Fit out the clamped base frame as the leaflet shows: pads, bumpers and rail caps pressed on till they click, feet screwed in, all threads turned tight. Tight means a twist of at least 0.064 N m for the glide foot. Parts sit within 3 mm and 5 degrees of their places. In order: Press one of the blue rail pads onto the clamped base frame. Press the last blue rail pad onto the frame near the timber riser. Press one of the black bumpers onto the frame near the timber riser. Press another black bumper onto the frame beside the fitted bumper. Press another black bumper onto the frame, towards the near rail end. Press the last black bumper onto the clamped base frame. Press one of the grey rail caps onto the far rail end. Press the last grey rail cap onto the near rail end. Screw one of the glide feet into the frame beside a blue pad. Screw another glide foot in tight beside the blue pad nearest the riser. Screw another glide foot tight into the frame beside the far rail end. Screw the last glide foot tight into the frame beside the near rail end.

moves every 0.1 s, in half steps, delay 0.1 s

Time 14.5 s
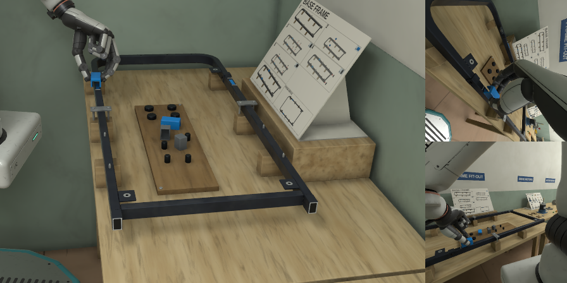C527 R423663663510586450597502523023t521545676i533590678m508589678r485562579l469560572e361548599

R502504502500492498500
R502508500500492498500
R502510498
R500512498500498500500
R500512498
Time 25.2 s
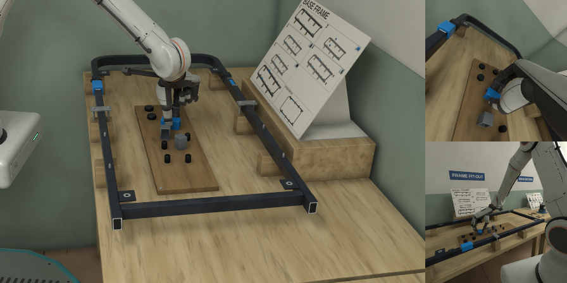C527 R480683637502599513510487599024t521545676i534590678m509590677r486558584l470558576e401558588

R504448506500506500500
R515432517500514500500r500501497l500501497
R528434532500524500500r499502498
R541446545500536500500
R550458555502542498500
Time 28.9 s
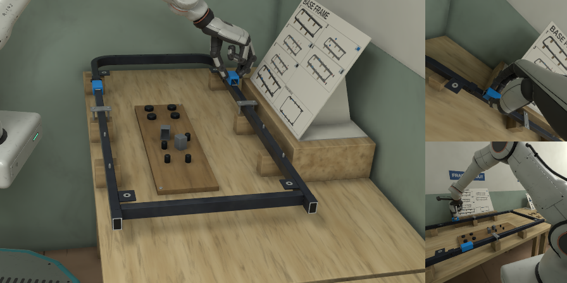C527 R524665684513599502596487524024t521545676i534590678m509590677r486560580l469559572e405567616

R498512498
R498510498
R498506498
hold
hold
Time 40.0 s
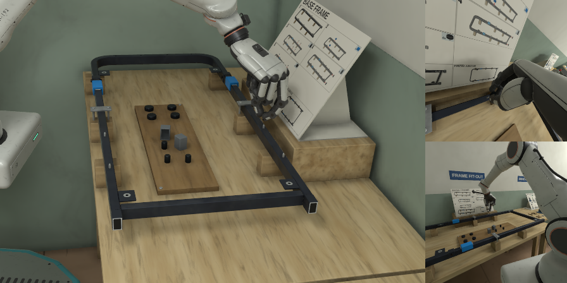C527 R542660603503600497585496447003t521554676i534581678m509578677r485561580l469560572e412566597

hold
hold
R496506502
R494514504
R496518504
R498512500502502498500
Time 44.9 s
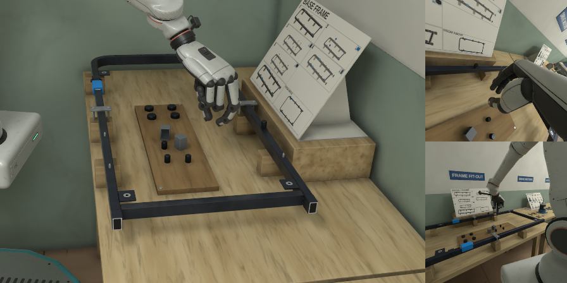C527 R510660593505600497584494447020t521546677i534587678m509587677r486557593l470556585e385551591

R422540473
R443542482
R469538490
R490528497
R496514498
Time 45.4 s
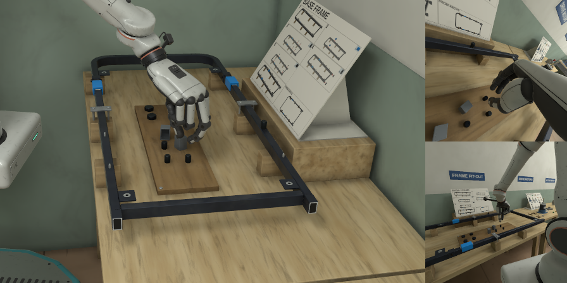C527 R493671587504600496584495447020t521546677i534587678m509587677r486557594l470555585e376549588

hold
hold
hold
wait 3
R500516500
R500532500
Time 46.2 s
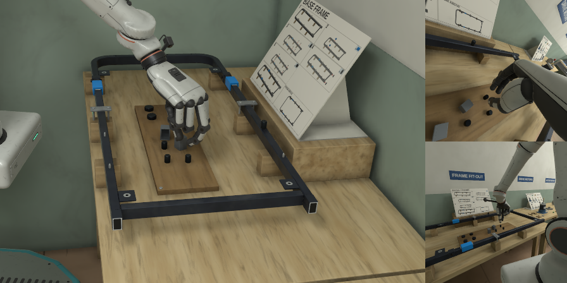C527 R493673587503600496584495447020t521546677i534587678m509587677r486557594l470555585e377549588

R500542500
R500540500
R500536498
R498528498
R498514498
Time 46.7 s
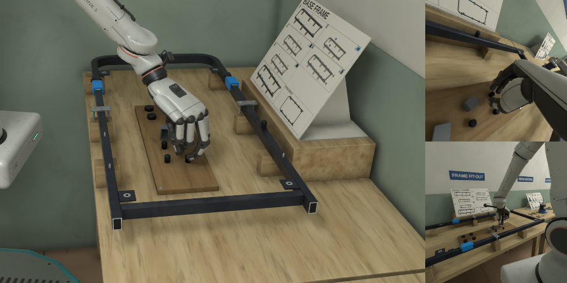C527 R493684587503600496584496447020t521546677i534587678m509587677r486557594l470555585e384551590

hold
hold
Rt500504500i500497500m500498501
Rt500506500i500494500m500496501
Ri500494500m500495500
Rt500505500i500494500m500494500
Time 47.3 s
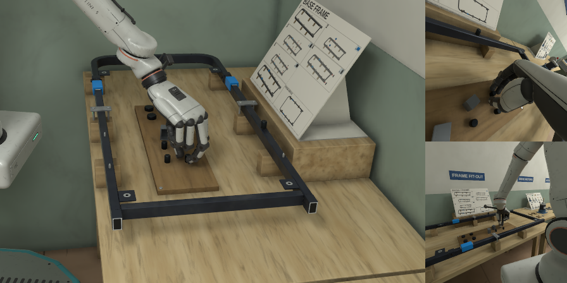C527 R493685587503600496584495447014t522549677i534584678m509585678r486557594l470555585e385551590

Rt500505500i500494500m500494500
Rt500500499i500499500m500494500
Rt500505498i499496498m499498498r500500499
Rt501511496i498494497m499497497r500501497l501501497
Rt501514496r500500496l501501496
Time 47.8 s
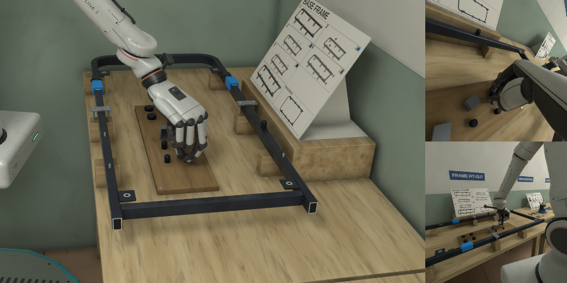C527 R493685587503600496584495447007t521551677i534580679m509579679r486557594l470555585e385551590

Rm500496498r500500496l501501496
Ri499494498r500500496l501501496
Rm500495498r500500496
Rr500501496l500501497
R498496500i498493498r500501496l500501497
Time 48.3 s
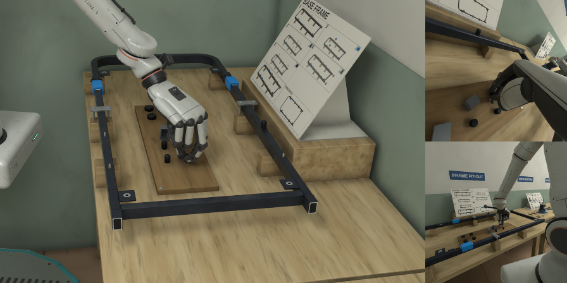C527 R493685587503600496584495447005t521554676i534580678m509580678r486557587l470557579e385551590

R500480500r500501496l500501497
R502460498500498500500r500501496l500501497
R514442493500494500500t502513496m500494497l500501497
R529434486502488500500r500502498
R551436479502482502500t502514496i498492497r499502498
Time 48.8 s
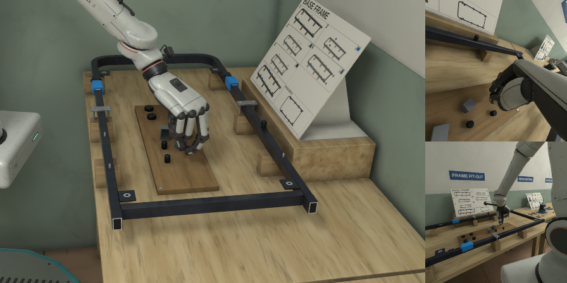C527 R494677587503600496585495448005t521554676i534579678m509580678r486558581l469559574e381550589

R562446472500476502500t502515495m499494497
R570456469500472500500r499502499
R570460467500472498500
R568468470500474498500r500501499
R566472470500474498500
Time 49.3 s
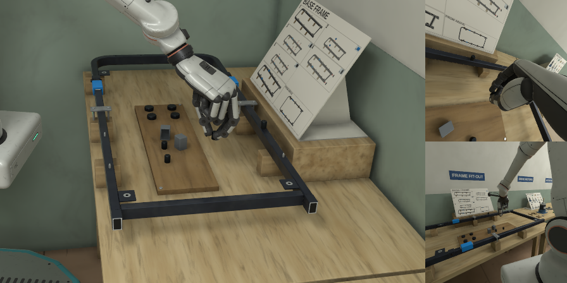C527 R511663580502600498595497469004t521554676i534580678m509580677r485561580l469559573e385551586

R564474470500474498500
R564476470502474496500
R566480470502474498500
R572484467500472498500
R580486467500470498500
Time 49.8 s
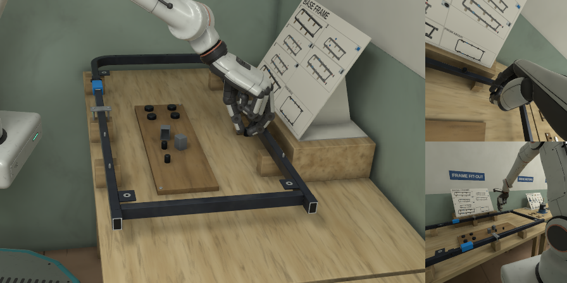C527 R530657572502600499600498494004t521554676i534580678m509580677r486561579l469559572e398557580

R582492465502468498500
R574502469502470498500
R555516476502478498500
R527524488502490498500
R508522495
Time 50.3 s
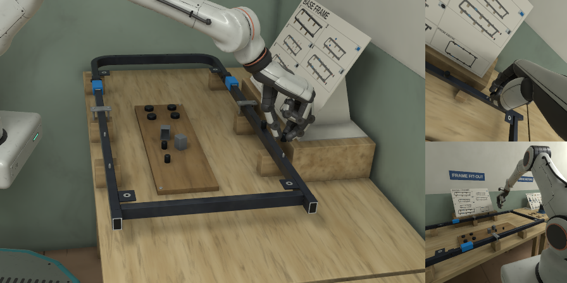C527 R550657564502600500598498521004t521554676i534580678m509580677r486561579l469559572e418571573

R500512498500500498500
R498506500500500498500
hold
hold
hold
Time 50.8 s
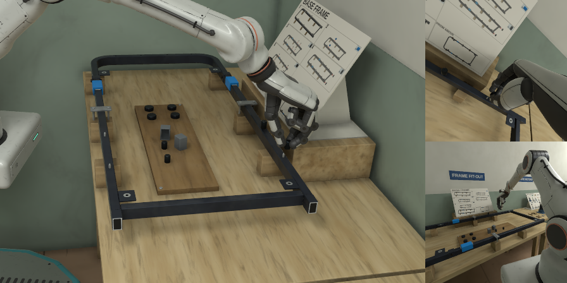C527 R552660563503600500598497522004t521554676i534580678m509580677r486561579l469559572e419573572

hold
hold
R492506503
R486514505t501514496i498491497m500494498
R488516505
R494512502500498498500
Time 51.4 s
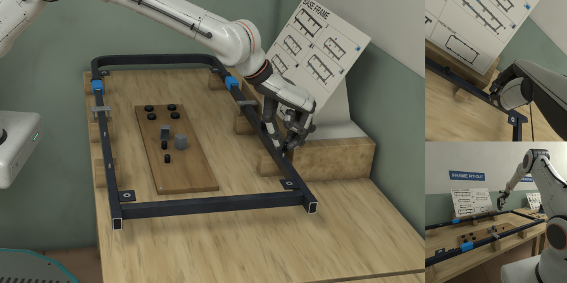C527 R550662564503600500598497522004t521554676i533579678m509580678r486561579l469559572e419572572

R498512500
R498510500500500500500
hold
R498500500
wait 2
R498508500t502518493i498489496m499492496
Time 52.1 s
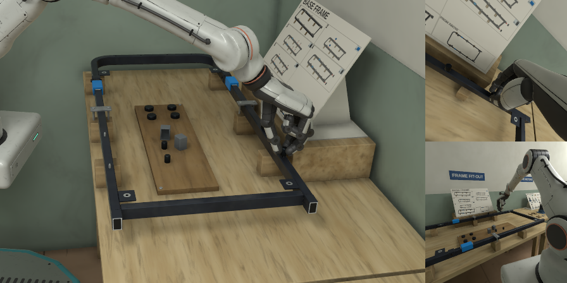C527 R550665564504600500597496522004t521554677i533579678m509580678r486561579l469559572e419573572

R498520500t502519493m499491496
R498526500t502519493i498488496
R496530500
R496530498
hold
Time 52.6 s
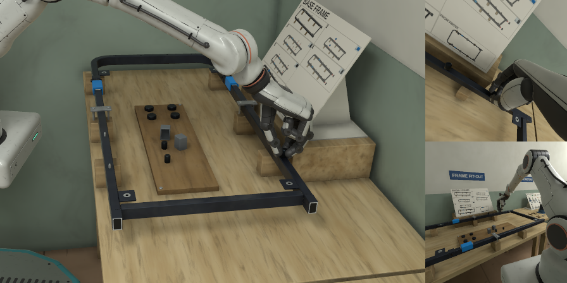C527 R550667564505600500597495522002t520555676i534578678m508578677r486561579l469559572e419573572

hold
R498514500
R498504500
R498496500
R498488500
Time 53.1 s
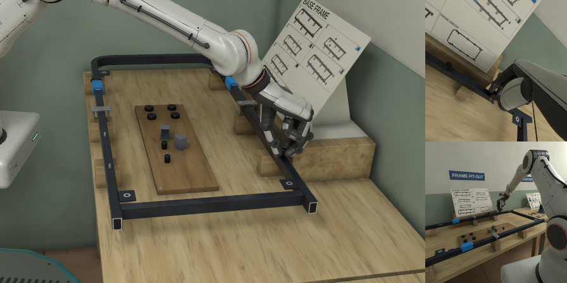C527 R550667564504600500597496522002t520555676i535578678m508578677r486561579l469559572e419573572

R498488500
hold
hold
hold
R498486500t503518494i497491496m500492496
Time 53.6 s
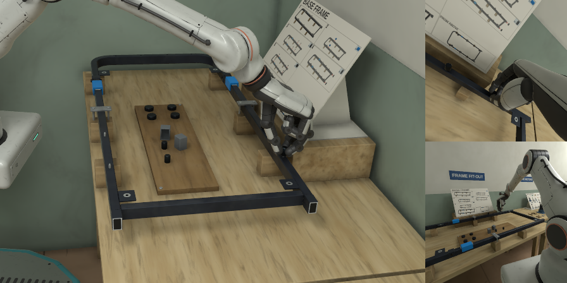C527 R550666564504600500597496522002t520555676i535578678m508578677r486561579l469559572e419573572

R498474500t503517494
R500470496t503516495i497492497m500493497
R502478494t503515495
R502488494t502514495m500494497
R500492496t502514496
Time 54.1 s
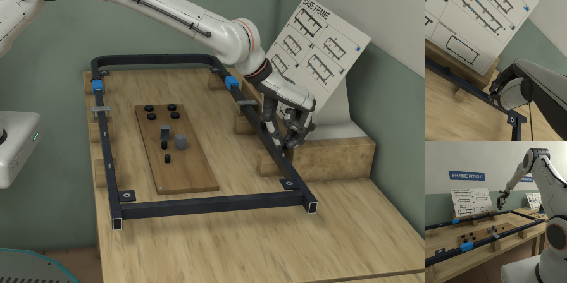C527 R551661564504600500597496522002t521555676i534579678m508578677r486561579l469559572e418572572

Rt502513496
hold
Ri498491497
hold
hold
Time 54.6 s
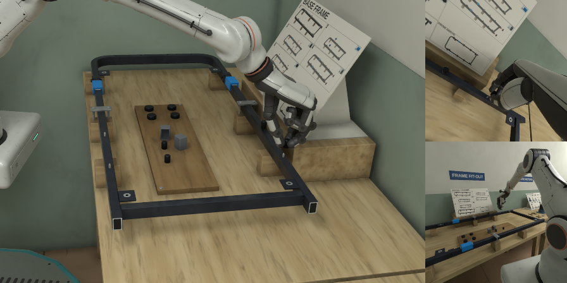C527 R551660563504600500597496522002t520555676i534579678m508578677r486561579l469559572e418572572

R492508505502500498500i498492497
R488516507504500498500
R492516505504500498500
R496512500
R496512500
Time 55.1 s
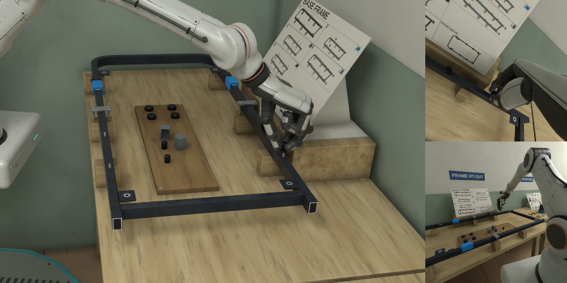C527 R550663564505600502597494522002t520555676i534579678m508578677r486561579l469559572e418571572

R496512500
R498506500
hold
hold
Rt501507498i499496499m500497499
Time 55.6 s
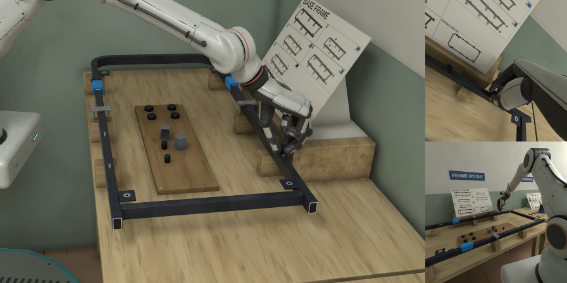C527 R549665564505600502597494522002t520555676i534579678m508578677r486561579l469559572e418572572

Rt500501500i500500501m500499500
Rt500499500i500501500m500501500
Rt500499500i500502500m500502500
Rt500498500i500502499m500503500
Rt500498499i500503499m500503500
Rt501495499i499506499m500507500r500498505l501498503
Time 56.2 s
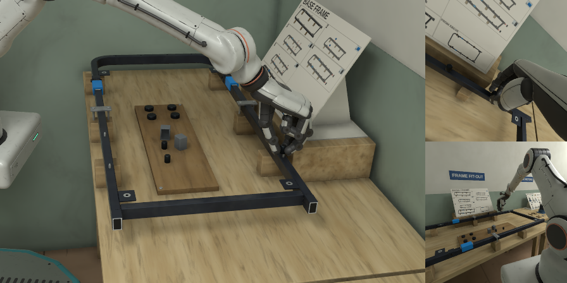C527 R550665564505600502597494522007t520552677i535582679m508580677r486561579l469559572e418572572

Rt501495500m501506501l501496505
Ri499503500m501503501r500497509l501498507
Ri500500501r500499506l501499505
Ri500499500r500500505
Ri500499500r500500503l500500502
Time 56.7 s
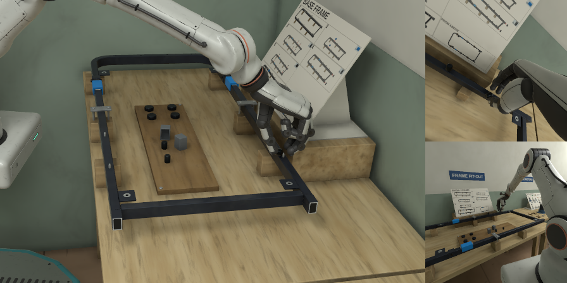C527 R549665564505600502597494522019t521547676i534587678m509586678r486558588l469556580e418572572

R500490500r500500503l500500502
R500476498496500502500r500500503l500500503
R508472499r500499502
R520480505496500502500l501500502
R524496506
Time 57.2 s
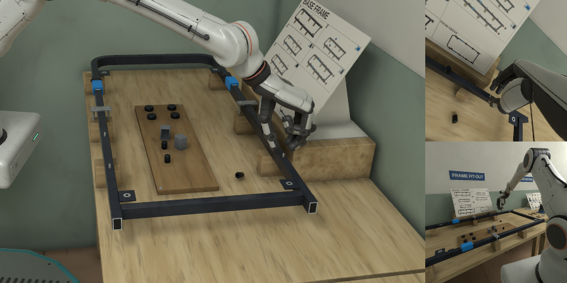C527 R550661564504600501597496522018t521546676i534586678m509586678r486558593l469556584e418572572

R522504507
R512506503
R504502502
hold
hold
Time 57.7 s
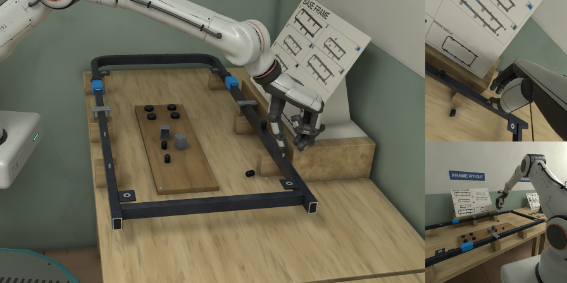C527 R555662565503600499597497523018t521546676i534586678m509586678r486557594l470556584e422576572

hold
R498508500
R498516500
R498522500
R498522498
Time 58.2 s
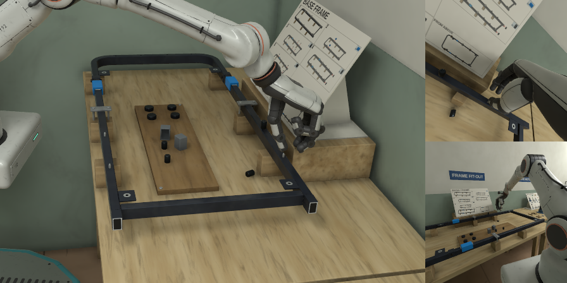C527 R555663565503600499597497523018t521546676i534586678m509586678r486557594l470556584e423576572

R498524498
R498526500
R498526500t500500501
R498526500
Rt500499501
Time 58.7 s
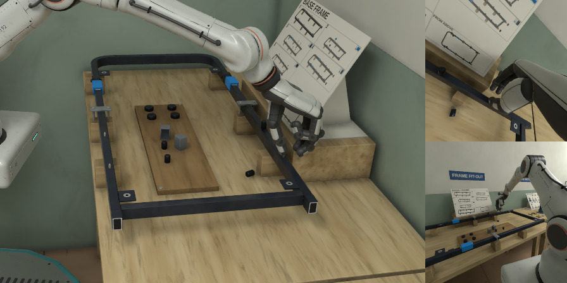C527 R555666565503600499597497522017t521548676i534586678m509586678r486557594l470556584e423577572

hold
R498528500t500498501
R498532500
R498538500
R498542500t500498502
R498546500t500497502
hold
R500548502
Rt500495502
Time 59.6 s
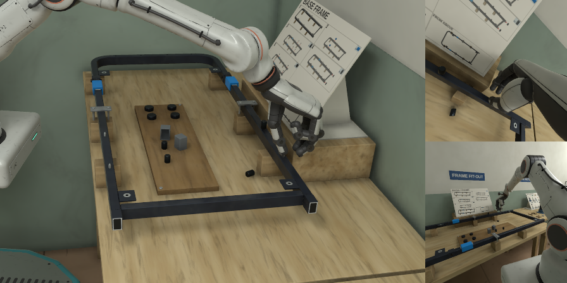C527 R555666565503600499597497522016t521549676i534586678m509586678r486557594l470556584e424578572

hold
R498544502
R498530502t500495501
R498512502
R500488502t500494501
R496468500
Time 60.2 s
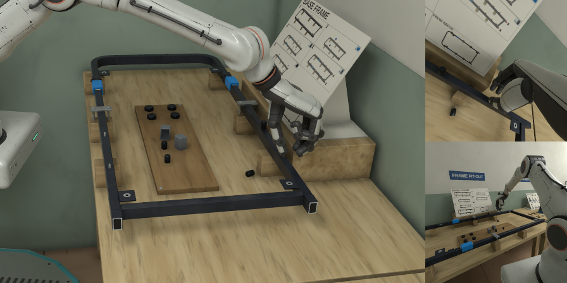C527 R555666565503600499597498522017t521548676i534586678m509586678r486557594l470556584e423578572

R484464497
R470478494t500502500
R472502494t500503499
R480518495t500503499
R490526499
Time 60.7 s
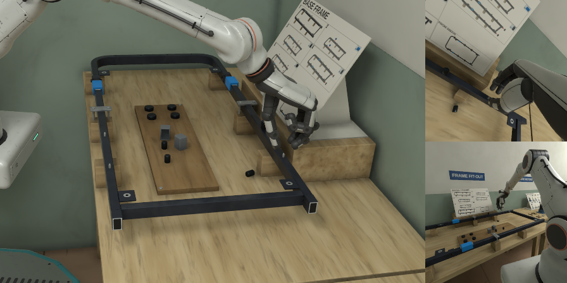C527 R551661564504600499597496522020t521545677i534586678m509586678r486557594l470556584e419572572

R494524498t500501500
R498514500
hold
R498498500
hold
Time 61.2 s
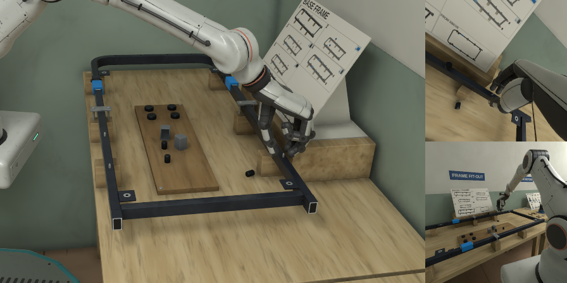C527 R550666564503600500597497523018t521547677i534586678m509586678r486557594l470556584e419573572

Rt500503500i500497500m500498500
Rt500505500i500495500m500495500
Rt500505500i500495500
Rt500505500i500495500m500495500
Rt500504500i500495500m500495500
Rt500504500i500494500m500495500
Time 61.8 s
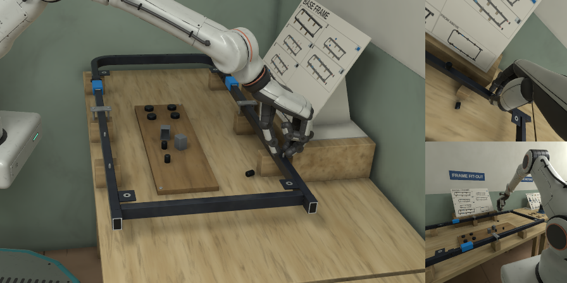C527 R550666564503600500597497523007t521552677i534580678m509581678r486557594l470556584e419573572

Rt500505500i500494500m500495500
Rt500505500m500496500
Rt500503499i499497499m500498499
Rt500508497i499496498m500496498r500501497l500500497
Rt501512496i498494498m500494498r500500496l501500496
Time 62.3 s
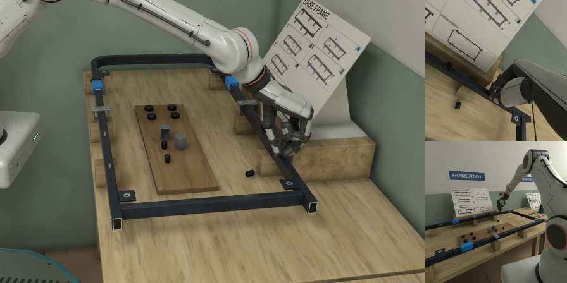C527 R550666564503600500597497523000t522558677i534573678m509574678r486557594l470556584e419573572

Rt500505498i499498499m500497499r500500496l501501496
Rt500502500m500499500r500500496l501501496
Rr500500496l500501497
Rr500501497l500501497
Ri500498500l500500499
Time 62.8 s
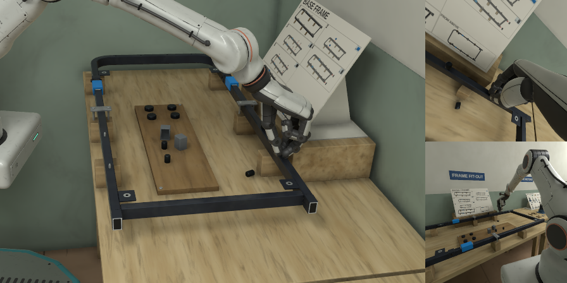C527 R550666564503600500597497523000t521559677i533573678m509573678r486557587l470557578e419573572

R498494500
R498488500r499501501l501500501
Rt500502499i500499499r499500502l501500502
Rr500500503l501499503
hold
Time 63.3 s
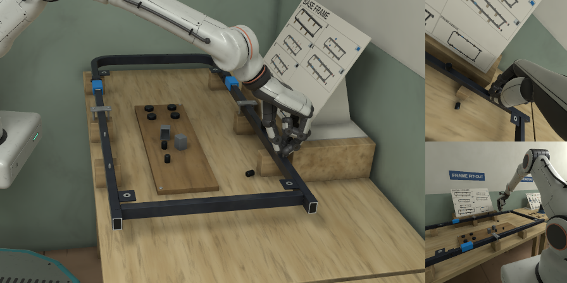C527 R550665564503600499597497523000t521559677i534573678m509573678r486558587l470557578e419572572

Rt500504499i499498500l500500501
Rr500500499l500500499
Rt500500499i499501500m500502500r499500500l500500501
Rt500493500i501511501m500508500r500500503l500500502
Rt500488500i500511500m500512500r500499504
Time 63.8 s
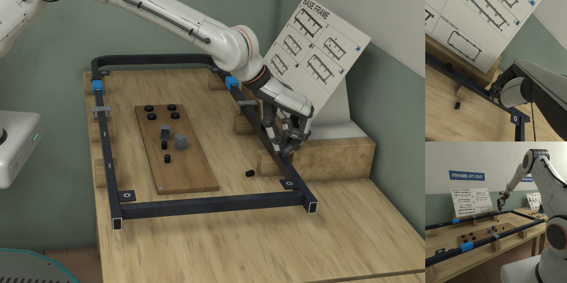C527 R550665564503600500597497523000t521559677i534573678m509573678r486558588l470556580e419572572

Ri500510499m500510500r500500503l500500502
Ri500504499r500500503l501500502
Ri500502500r500500502
Rl501499501
Rl500499501
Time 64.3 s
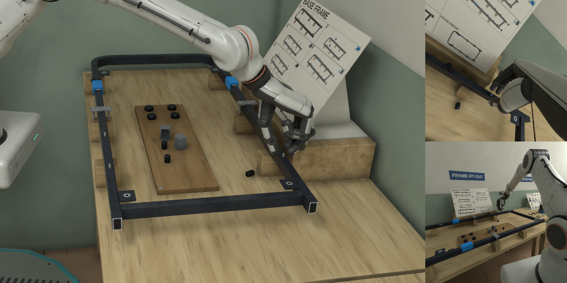C527 R550665564503600500597497523017t521547676i534586678m509586678r486557594l470556584e419572572

hold
R498496500
R500484500
R502472500
R512476503
R522488507
R524502506
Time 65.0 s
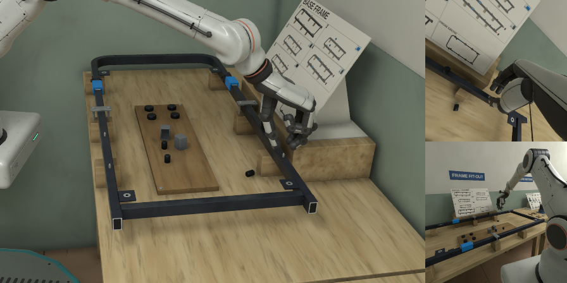C527 R551661564504600500597497522017t521547676i534586678m509586678r486557594l469555584e419573572

R516508505
R506504504
R502498500
hold
hold
